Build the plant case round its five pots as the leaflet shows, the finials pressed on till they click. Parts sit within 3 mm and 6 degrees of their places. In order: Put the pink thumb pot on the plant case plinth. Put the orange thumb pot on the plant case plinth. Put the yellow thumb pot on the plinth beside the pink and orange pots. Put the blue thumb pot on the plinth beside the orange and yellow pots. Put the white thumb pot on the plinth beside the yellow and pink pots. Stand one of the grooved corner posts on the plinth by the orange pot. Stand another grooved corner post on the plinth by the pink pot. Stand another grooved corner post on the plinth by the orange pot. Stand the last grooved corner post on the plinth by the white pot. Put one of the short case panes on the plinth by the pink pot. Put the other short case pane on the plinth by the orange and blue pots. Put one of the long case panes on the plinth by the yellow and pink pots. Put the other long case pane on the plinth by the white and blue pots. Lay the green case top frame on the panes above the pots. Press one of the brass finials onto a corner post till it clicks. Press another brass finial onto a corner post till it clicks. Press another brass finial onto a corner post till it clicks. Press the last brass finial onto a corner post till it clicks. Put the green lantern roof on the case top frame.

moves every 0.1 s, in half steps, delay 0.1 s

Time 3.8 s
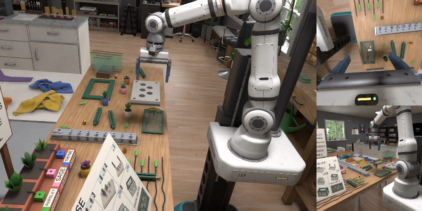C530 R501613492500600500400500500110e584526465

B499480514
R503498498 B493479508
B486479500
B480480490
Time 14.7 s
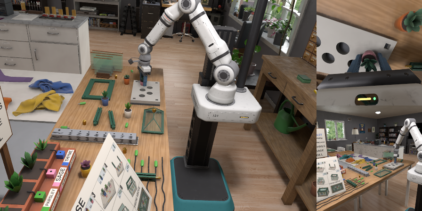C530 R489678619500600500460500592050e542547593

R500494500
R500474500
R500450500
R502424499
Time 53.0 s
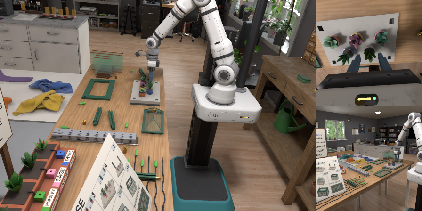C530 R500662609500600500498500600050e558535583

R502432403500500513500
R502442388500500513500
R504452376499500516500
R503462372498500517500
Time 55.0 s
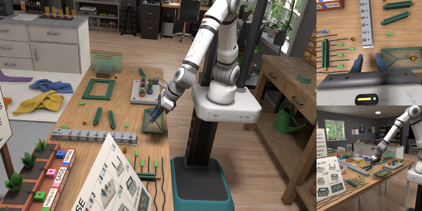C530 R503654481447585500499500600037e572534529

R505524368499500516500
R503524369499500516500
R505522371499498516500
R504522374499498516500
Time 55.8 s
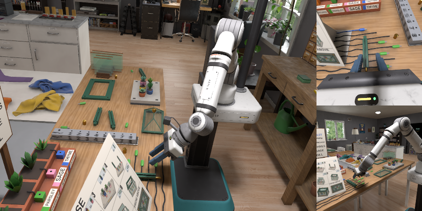C530 R505664431431573500499500600037e570559493

R500530493
hold
R501500502
R500500503
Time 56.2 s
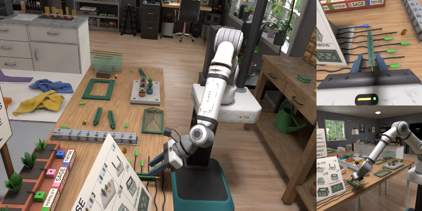C530 R505671425429571499499500600037e570565488

R497504502
R494518505
R492536509
R493550508
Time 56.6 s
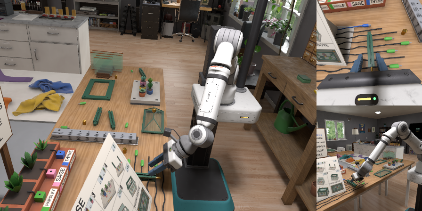C530 R505673426429571499499500600037e569566488

R498554504
R500536500
R500516500500500500474
hold
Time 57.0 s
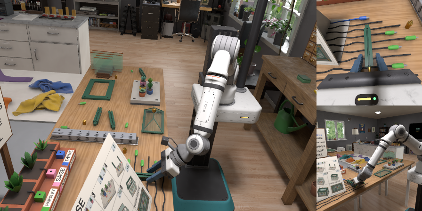C530 R504683427429571499499500600037e567571485

R500502503
hold
hold
hold
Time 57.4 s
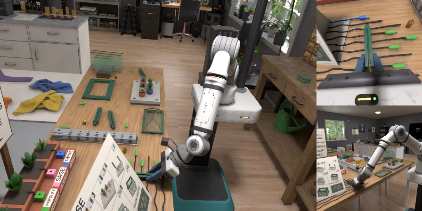C530 R504683427429571499499500600022e567572485

R500496500
R500476500
R500448500499498498500
R500428503500486493500
R498422507502472486500
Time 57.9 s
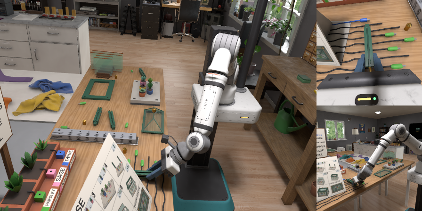C530 R504678427429571499498500600022e568568487

R494432509504458479500
R494448512506448475500
R497460512507450477500
R496466511507456480500
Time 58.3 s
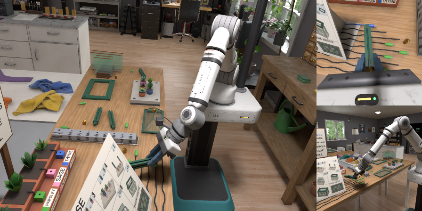C530 R503664429443580483471499596022e567554500

R497470510509460483500
R496472511511460484500
R497472515512458483500
R495472516513458485500
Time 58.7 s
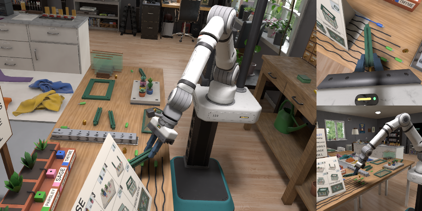C530 R503658431461588474443500582022e564548509

R496468521518452484500
R495464526522444483500
R491460532525438483500
R488462534526438485500
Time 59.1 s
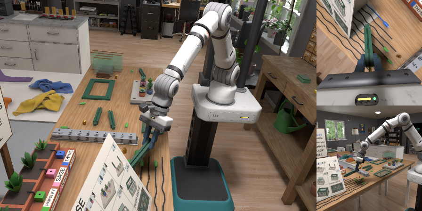C530 R502652435479594474422499562022e560547513

R487464535529438488500
R486466538530440493500
R487472532526450498500
R489480526519464498500
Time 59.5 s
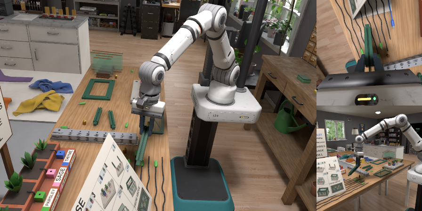C530 R499644442498599488402501521022e555549514

R494490515510482500500
hold
R500500500501498502500
hold
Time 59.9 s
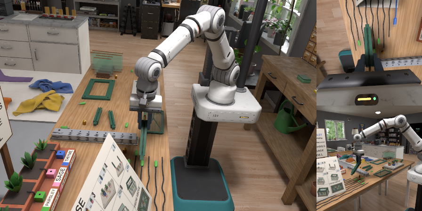C530 R497641446500600499400500499022e554550513

R500500500500500500500
B497500500
B490500500
B483500500
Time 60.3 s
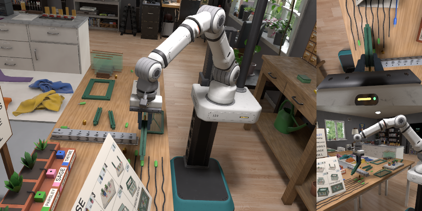C530 R498641447500600500400500499022e554550514

B476500500
B469500500
B462500500
B456500500
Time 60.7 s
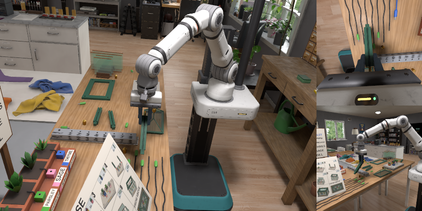C530 R497641456500600500400500499022e554550523

B451500499
B447500499
B443500499
B440500499
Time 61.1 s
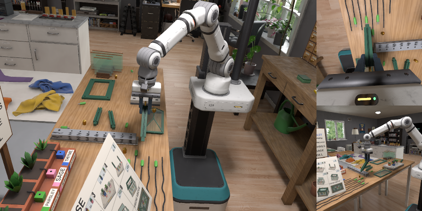C530 R497641477500600500400500499022e554550544

B439500499
B438500499
B438500499
B439500499
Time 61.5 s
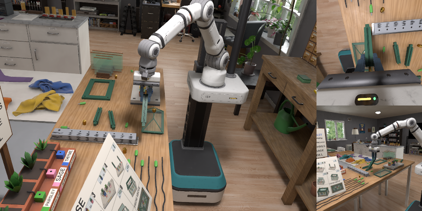C530 R496641502500600499400500499022e553550569

B442500498
B445500498
B449501498
B454501498
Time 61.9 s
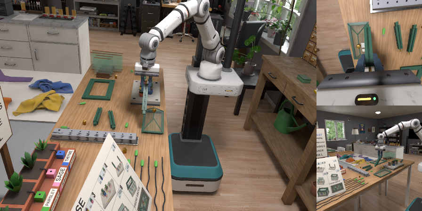C530 R496641527500600499400500499022e552550594

B460501498
B466501499
B473501499
B480501499
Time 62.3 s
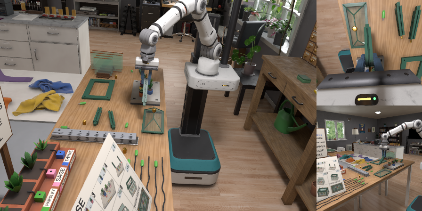C530 R495640543500600499400500499022e552550611

B487501499
hold
hold
hold
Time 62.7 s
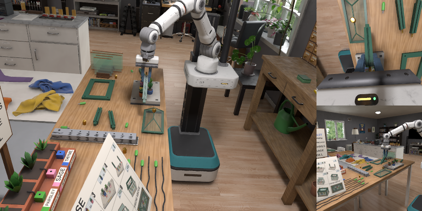C530 R495640551500600499400500499022e552550617

hold
R498498504 B500500500
R490500520503496500500
R482500536506490501500
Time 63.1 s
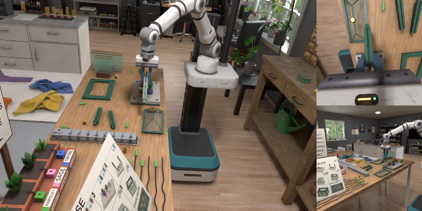C530 R495641551500600499400500499022e552550618

R479498539511476502500
R484498532520462503500
R488500524525450506500
R491500517527444509500
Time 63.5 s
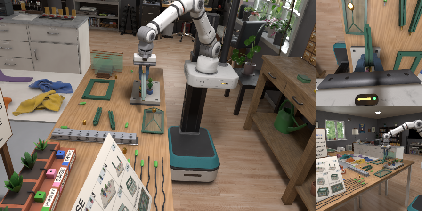C530 R491640558499600507402500482022e550550619

R489496516527440512500
R488496514527440515500
R487496512525442519500
R487496512523442520500
